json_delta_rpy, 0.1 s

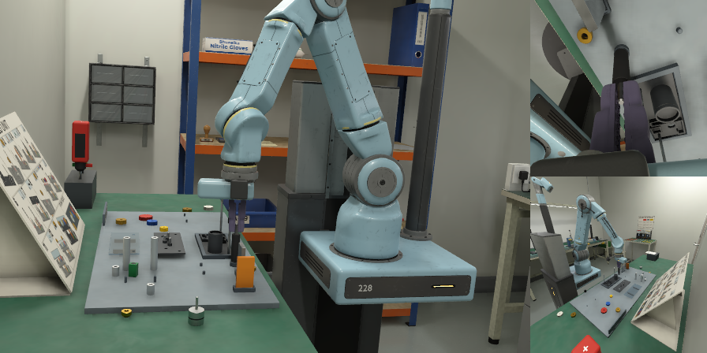R 191 -328 91, 3 1 -100, -18 -98 -2, 4. Base. Camera 1244 -527 383, -96 23 -18, 22 97 6

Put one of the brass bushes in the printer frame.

{"arm": {"grip": 0.27}}
